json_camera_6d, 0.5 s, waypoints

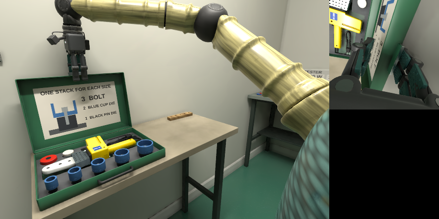R -338 -137 669, -7 92 38, -61 -34 72, 49. Base. Camera 1142, -2 -96 -28
{"arm": {"position": [-0.338, -0.137, 0.669], "rotation": [-0.790, 0.184, -0.584, -0.609, -0.343, 0.715], "gripper": 0.049}, "base": [0.000, 0.000, 0.000]}

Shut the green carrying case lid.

{"arm": {"position": [-0.284, -0.125, 0.597], "rotation": [-0.792, 0.182, -0.582, -0.609, -0.274, 0.744], "gripper": 0.048}, "base": [0.000, 0.000, 0.000]}
